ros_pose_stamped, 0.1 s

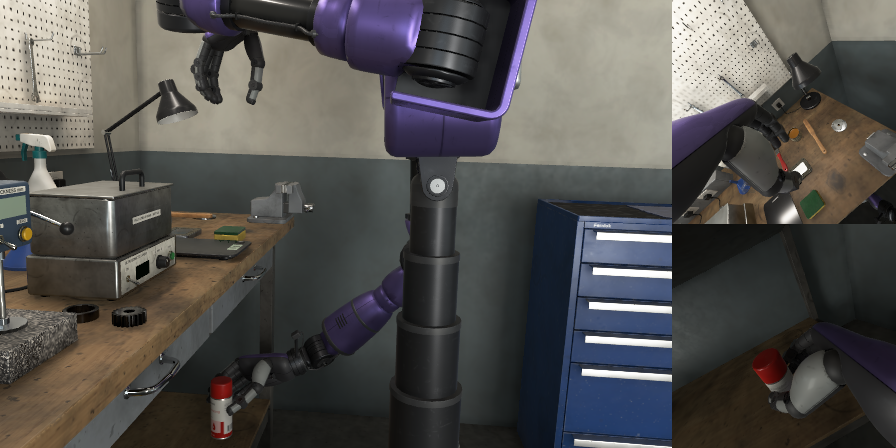R 590 -272 372, 48 72 -50, 83 -55 -1, 59, tips 26 39 217, 36 123 220, 7 124 219, -22 118 213, -48 121 191. L 562 -281 1291, 0 -1 -100, -99 17 0, 77, tips 26 -30 217, 37 -134 219, 7 -133 219, -22 -134 213, -48 -138 191. Camera 124 1259 1193, 9 -98 -16, -100 -9 3
right_pose: {position: {x: 0.5902, y: -0.2725, z: 0.3722}, orientation: {x: -0.764, y: -0.408, z: -0.440, w: 0.238}}
right_gripper: {position: 0.0585}
right_thumb: {thumb_x: 0.0256, thumb_y: 0.0388, thumb_z: 0.2172}
right_index: {index_x: 0.0362, index_y: 0.1233, index_z: 0.2196}
right_middle: {middle_x: 0.0068, middle_y: 0.1238, middle_z: 0.2193}
right_ring: {ring_x: -0.0216, ring_y: 0.1180, ring_z: 0.2129}
right_little: {little_x: -0.0480, little_y: 0.1214, little_z: 0.1909}
left_pose: {position: {x: 0.5617, y: -0.2814, z: 1.2907}, orientation: {x: 0.645, y: -0.764, z: 0.004, w: 0.004}}
left_gripper: {position: 0.0773}
left_thumb: {thumb_x: 0.0262, thumb_y: -0.0301, thumb_z: 0.2174}
left_index: {index_x: 0.0366, index_y: -0.1337, index_z: 0.2193}
left_middle: {middle_x: 0.0072, middle_y: -0.1333, middle_z: 0.2193}
left_ring: {ring_x: -0.0217, ring_y: -0.1345, ring_z: 0.2129}
left_little: {little_x: -0.0477, little_y: -0.1383, little_z: 0.1912}

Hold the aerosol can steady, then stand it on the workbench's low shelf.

right_pose: {position: {x: 0.5913, y: -0.2728, z: 0.3731}, orientation: {x: -0.764, y: -0.408, z: -0.440, w: 0.238}}
right_gripper: {position: 0.0438}
right_thumb: {thumb_x: 0.0291, thumb_y: 0.0709, thumb_z: 0.2100}
right_index: {index_x: 0.0359, index_y: 0.1034, index_z: 0.2153}
right_middle: {middle_x: 0.0073, middle_y: 0.1130, middle_z: 0.2162}
right_little: {little_x: -0.0480, little_y: 0.1212, little_z: 0.1909}
left_pose: {position: {x: 0.5616, y: -0.2814, z: 1.2908}, orientation: {x: 0.645, y: -0.764, z: 0.004, w: 0.004}}
left_gripper: {position: 0.0771}
left_thumb: {thumb_x: 0.0264, thumb_y: -0.0295, thumb_z: 0.2174}
left_little: {little_x: -0.0477, little_y: -0.1385, little_z: 0.1912}
